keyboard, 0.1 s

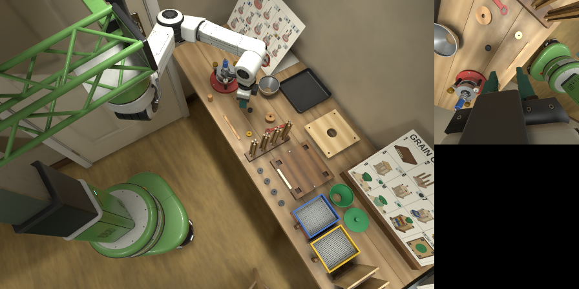R 71 998 584, 0 100 0, -27 0 -96, 39. Base. Camera 1203, -4 93 37, 100 4 0

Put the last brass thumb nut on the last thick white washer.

> d7 f12 s15 q4
